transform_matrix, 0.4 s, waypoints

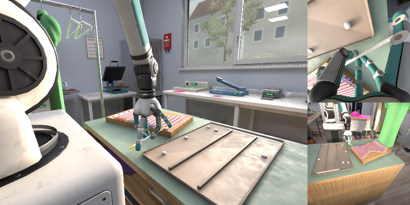R 433 202 55, 3 1 -100, -27 96 0, 9, tips 0 -14 147, 105 -34 135, 7 10 147, -7 10 147, -106 -34 135. Base. Camera 100 -234 299, 62 75 -21, 77 -64 -2
matrix: -0.962 -0.271 0.030 0.433 -0.271 0.963 0.012 0.202 -0.032 0.004 -0.999 0.055; gripper: 0.009; thumb: 0.000 -0.014 0.147; index: 0.105 -0.034 0.135; middle: 0.007 0.010 0.147; ring: -0.007 0.010 0.147; little: -0.106 -0.034 0.135
base: 0.000 0.000 0.000

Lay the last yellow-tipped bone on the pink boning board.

matrix: -0.963 -0.268 0.030 0.440 -0.268 0.963 0.012 0.204 -0.032 0.003 -0.999 0.038; gripper: 0.000; thumb: 0.000 -0.012 0.146; middle: 0.005 0.008 0.146; ring: -0.006 0.008 0.146; little: -0.105 -0.034 0.135
